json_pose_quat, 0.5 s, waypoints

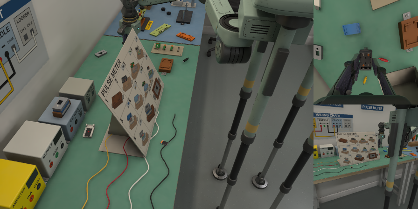R 673 -177 854, 1 -1 -100, -95 31 -2, 33. Base. Camera 330 922 1550, 14 -72 -68, -98 -20 1
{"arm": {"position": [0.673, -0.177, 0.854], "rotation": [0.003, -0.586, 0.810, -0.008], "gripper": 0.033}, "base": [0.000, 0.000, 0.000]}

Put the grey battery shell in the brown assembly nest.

{"arm": {"position": [0.544, -0.193, 0.852], "rotation": [-0.002, -0.687, 0.727, -0.002], "gripper": 0.023}}
